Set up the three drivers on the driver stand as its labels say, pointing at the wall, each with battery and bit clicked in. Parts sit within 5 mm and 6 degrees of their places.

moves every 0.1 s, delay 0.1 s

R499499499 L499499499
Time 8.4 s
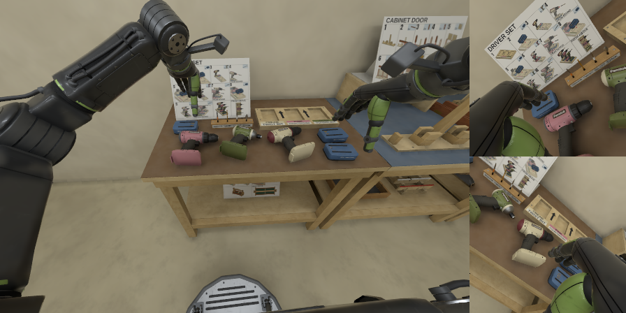C546 R566553328500600499492501600096t515488623i521606624m504606625r487607622l472604602e623519252 L467556370500600500510500400096t515512623i521394624m504394625r487393622l472396602e412538303

R499496499 L499496499
R499489499e500491500 L499489499e500491500
R499481498e500483500 L499482498e500483500
R499478499e500479500 L499479498e500479500
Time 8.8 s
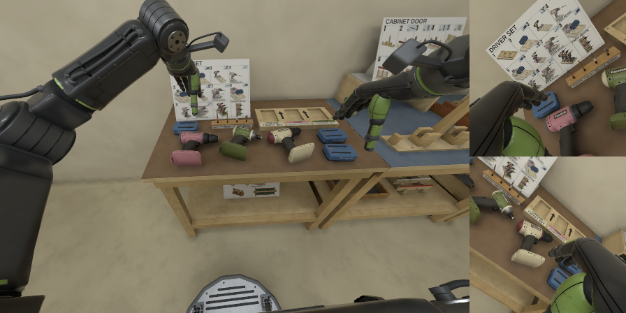C546 R566553328499600499492501600096t515488623i521606624m504606625r487607622l472604602e623519252 L467555370500600500510500400096t515512623i521394624m504394625r487393622l472396602e412539303

R499482499e501482500 L499483499e500482500
R499489499e501489501 L499489499
hold
hold
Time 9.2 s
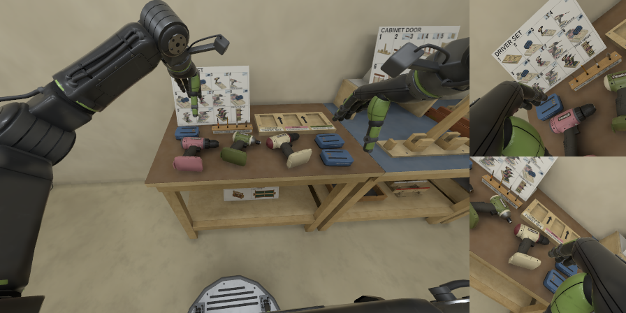C546 R566554328499600499492501600096t515488623i521606624m504606625r487607622l472604602e623519252 L467557370500600500510500400096t515512623i521394624m504394625r487393622l472396602e412538303

hold
hold
hold
B501498500
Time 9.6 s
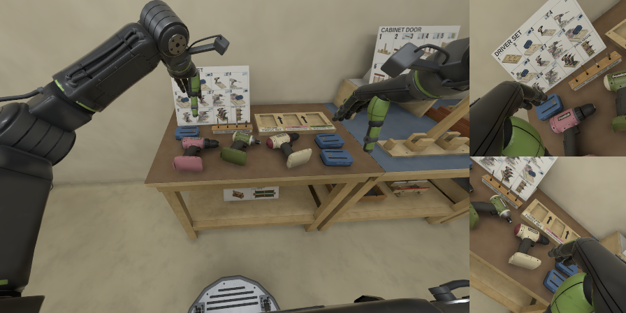C546 R566553328499600499492501600096t515488623i521606624m504606625r487607622l472604602e623519252 L467556370500600500510500400096t515512623i521394624m504394625r487393622l472396602e412538303

B505492500
B511484499
R502501501 B517476499
B522469499
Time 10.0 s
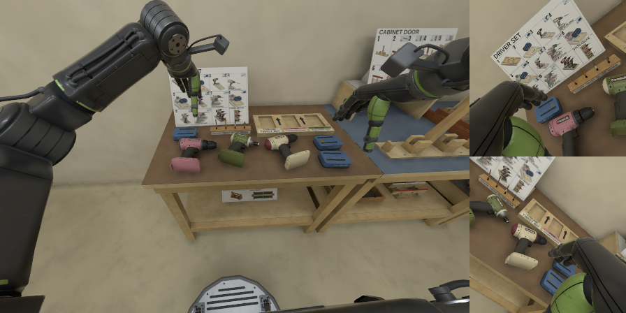C546 R566553328500600500492500600096t515488623i521606624m504606625r487607622l472604602e623519252 L467556370501600501510501400096t515512623i521394624m504394625r487393622l472396602e412538303

B527463498
B530458498
B533452498
B536448498
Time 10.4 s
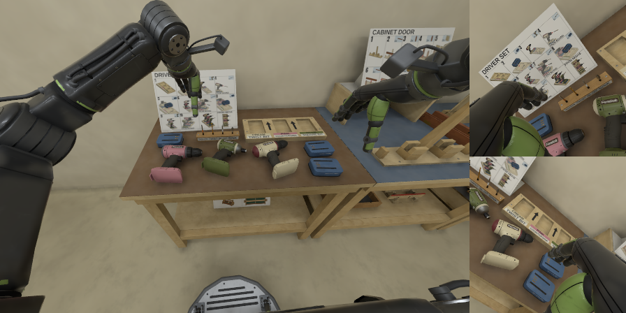C546 R566554328500600499492501600096t515488623i521606624m504606625r487607622l472604602e621519250 L467556370500600500510500400096t515512623i521394624m504394625r487393622l472396602e410538301

B539446498
B540444498
B540443497
B539444497
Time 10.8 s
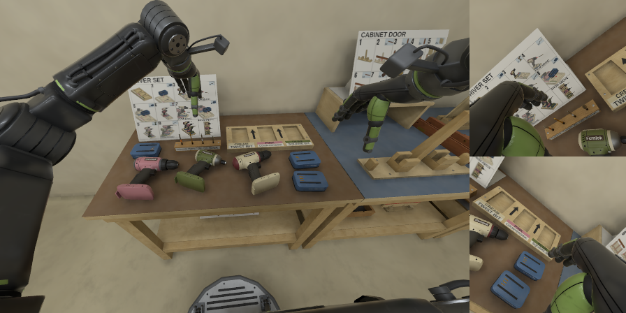C546 R566554328500600499492501600096t515488623i521606624m504606625r487607622l472604602e620519250 L467556370500600500510500400096t515512623i521394624m504394625r487393622l472396602e409538300

B538445498
B536448498
B534452498
B530458498
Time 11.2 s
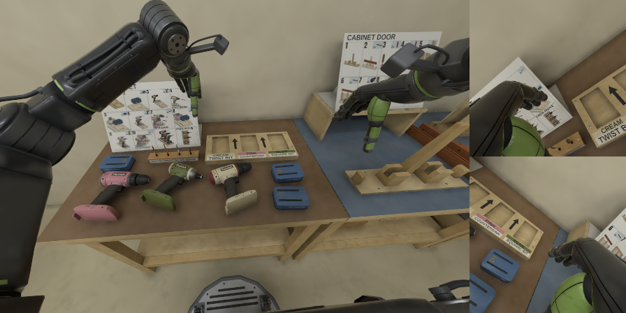C546 R566554327499600499492501600096t515488623i521606624m504606625r487607622l472604602e620519250 L467556370500600500510500400096t515512623i521394624m504394625r487393622l472396602e409538300

B526463498
B522469499
B517477499
B511484499
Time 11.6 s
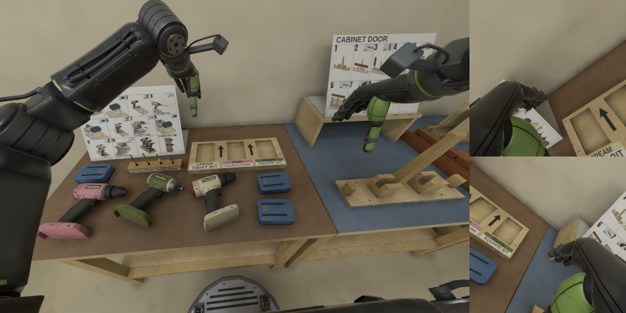C546 R565554327499600499492501600096t515488623i521606624m504606625r487607622l472604602e621518250 L466556369500600500510500400096t515512623i521394624m504394625r487393622l472396602e409538301

B505492500
hold
hold
hold
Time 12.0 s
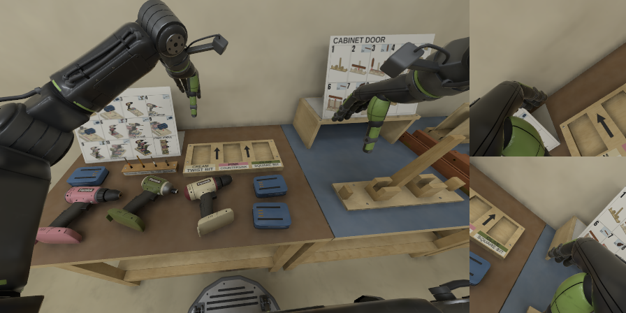C546 R565553327499600499492501600096t515488623i521606624m504606625r487607622l472604602e623518252 L466556369500600500510500400096t515512623i521394624m504394625r487393622l472396602e411538302

hold
hold
hold
hold
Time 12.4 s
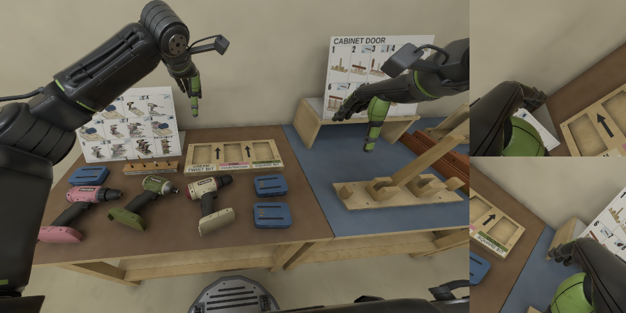C546 R566554328499600499492501600096t515488623i521606624m504606625r487607622l472604602e623519252 L467556370500600500510500400096t515512623i521394624m504394625r487393622l472396602e412538303

hold
hold
hold
hold
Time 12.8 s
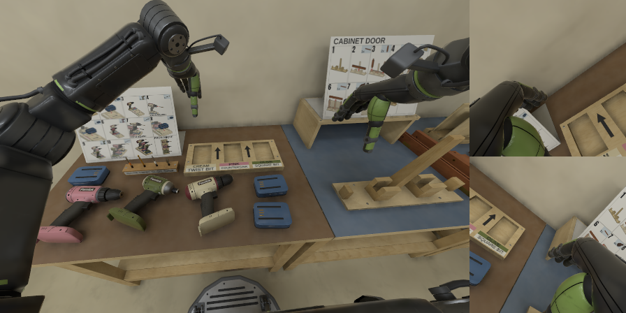C546 R566554328500600499492501600096t515488623i521606624m504606625r487607622l472604602e623519252 L467556370500600500510500400096t515512623i521394624m504394625r487393622l472396602e412538303

L500498501502501501500
L500497504505503502500
L500496508508506504500
L500495511510508505500
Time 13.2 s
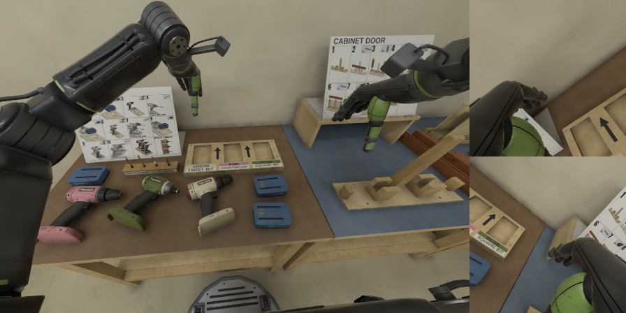C546 R566554328499600499492501600096t515488623i521606624m504606625r487607622l472604602e623519252 L467556372498600505507505400096t515512623i521394624m504394625r487393622l472396602e412538303

L501492514513510507500
L502490516516512510500
L504486517519514512500
L506483518522516515500
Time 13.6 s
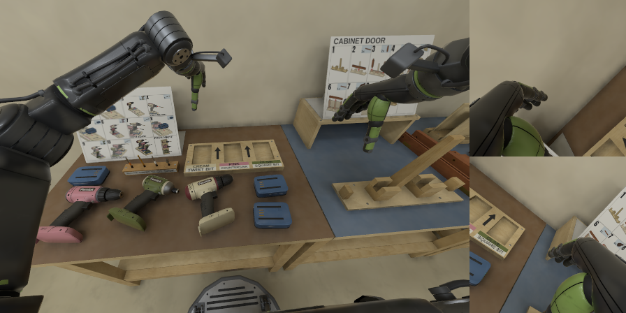C546 R566554328499600499492501600096t515488623i521606624m504606625r487607622l472604602e623519252 L468552379488596527489525404096t515512623i521394624m504394625r487393622l472396602e411539303

L508479517525519518500
L511476514527521522500e494505498
L513472510529521525500e494505498
L515470505531522529500e492506497
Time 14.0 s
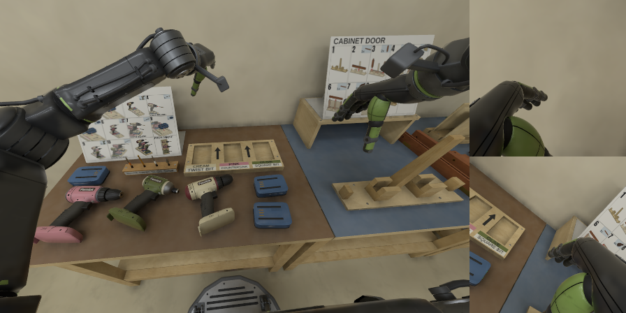C546 R566554328499600499492501600096t515488623i521606624m504606625r487607622l472604602e623519252 L472542388475572564452549427096t515512623i521394624m504394625r487393622l472396602e408539302

L516467500534522534500
L516465493537521538500
L514465486539520543500e484500491
L511466479542517548500e480500488
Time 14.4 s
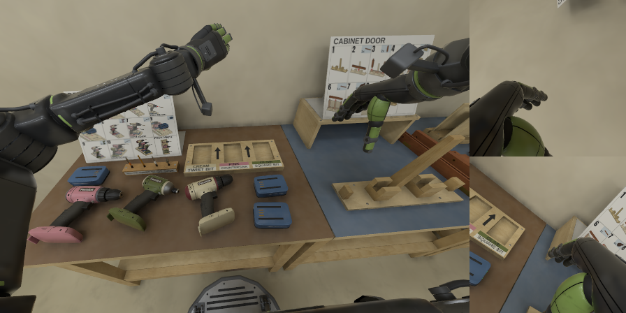C546 R566554328499600499492501600096t515488623i521606624m504606625r487607622l472604602e623519252 L479525389477515596411536473096t515512623i521394624m504394625r487393622l472396602e404540299

L507471473545514551500e477499485
L503477468548511553500e475497482
L498487466549508555500e475496480
L493497465548505556500e474496477
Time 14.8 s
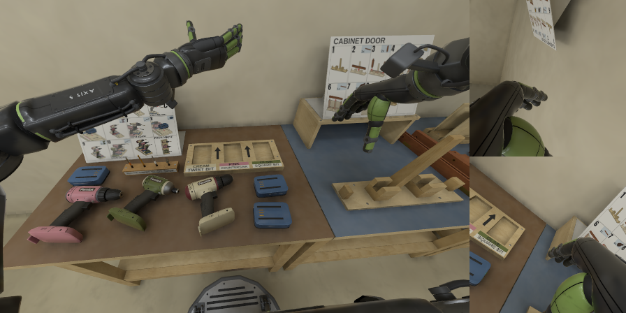C546 R566554328499600499492501600096t515488623i521606624m504606625r487607622l472604602e623519252 L484511374520438576409459491096t515512623i521394624m504394625r487393622l472396602e392539291

L489509466547504556500
L484520467547504556500
L478532471544504556500
L472541475541505556500
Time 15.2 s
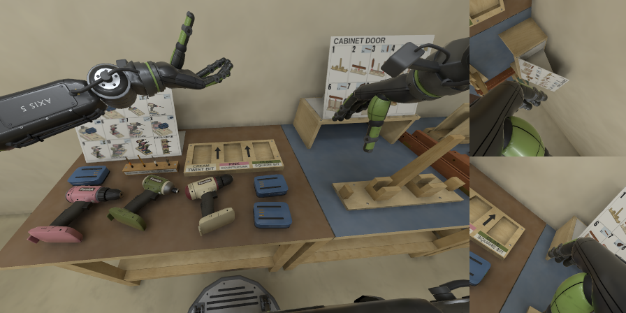C546 R566553328499600499492501600096t515488623i521606624m504606625r487607622l472604602e623519252 L481518360572439534455423455096t515512623i521394624m504394625r487393622l472396602e383537282

L465548479537506556500
L457553482532507555500
L450553485527508554500
L443552486522508552500
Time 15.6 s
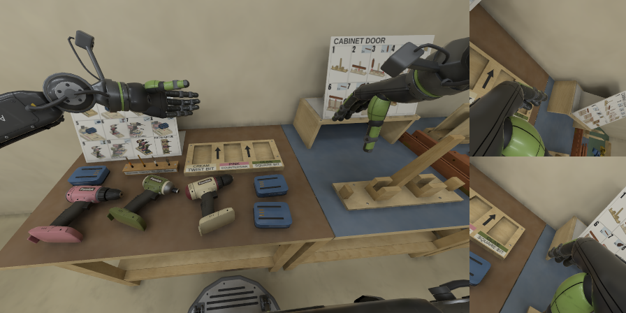C546 R566553328499600499492501600096t515488623i521606624m504606625r487607622l472604602e624519252 L463545351599514508514448416096t515512623i521394624m504394625r487393622l472396602e372538266

L438548487517508550500
L435543487513508547500
L435537486509507544500
L436531485505506540500
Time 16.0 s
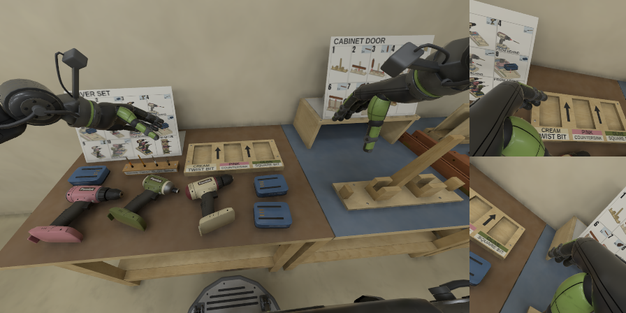C546 R566553328500600499492501600096t515488623i521606624m504606625r487607622l472604602e624519252 L438565346572569508529480406096t515512623i521394624m504394625r487393622l472396602e368539257

L439525485502506536500
L444520485499505532500
L451514485498504528500
L458510485498503523500
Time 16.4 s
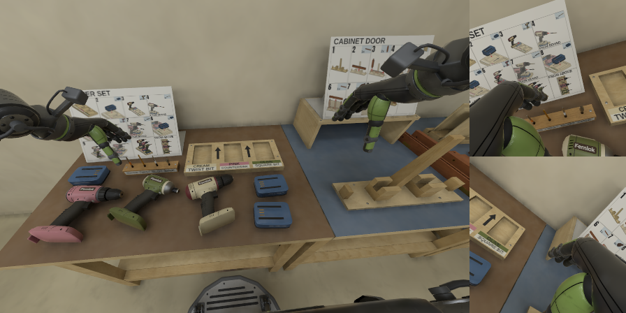C546 R566553328500600499492501600096t515488623i521606624m504606625r487607622l472604602e624519252 L410577340529595506528498404096t515512623i521394624m504394625r487393622l472396602e365542248

L465507487497502519500
L473504489497501515500
L481502492498501510500
L489501495498501506500
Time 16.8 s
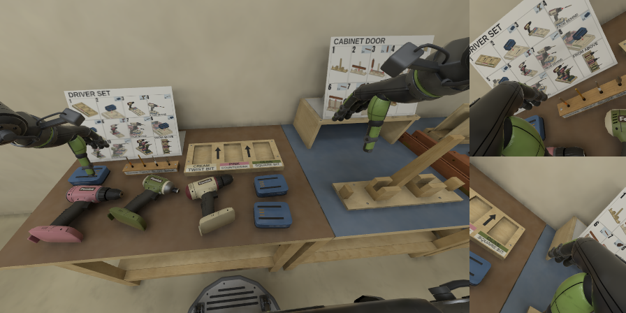C546 R566553328500600499492501600096t515488623i521606624m504606625r487607622l472604602e624519253 L395580334504600502526501403096t515512623i521394624m504394625r487393622l472396602e364543243

L496500498
L500499499500500501500
hold
hold
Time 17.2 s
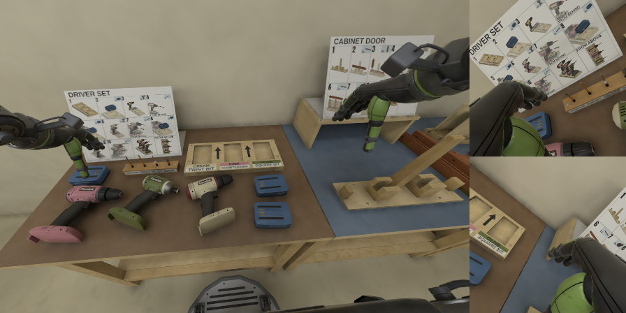C546 R566553328500600499492501600096t515488623i521606624m504606625r487607622l472604602e624519252 L393581333500600501525501403096t515512623i521394624m504394625r487393622l472396602e364544242

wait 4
L501498500
hold
hold
L500499499
hold
R501500499500501501500
R503501499499504503500
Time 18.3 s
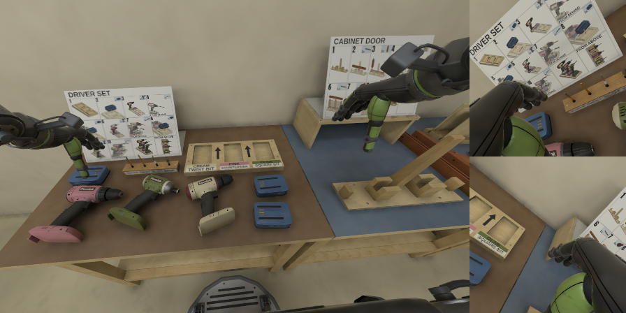C546 R566553328500600499492501600096t515488623i521606624m504606625r487607622l472604602e624519252 L393580333500600501525501403096t515512623i521394624m504394625r487393622l472396602e364544242

R504503499498507506500
R506504499496509509500e504507496
R507506498495512512500e504509495
R507507498494515514500e506513495
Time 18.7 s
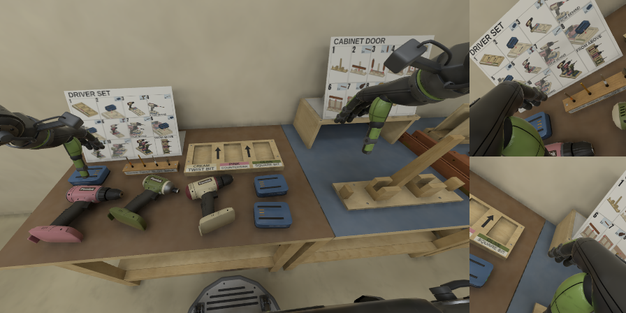C546 R567555327488599496503505600096t515488623i521606624m504606625r487607622l472604602e626523251 L393581333500600501525501403096t515512623i521394624m504394625r487393622l472396602e364544242

R507509498493517516500e506517496
R506511498492519518500e506519496
R505513498490521520500e506522497
R503515499488522522500e506524498
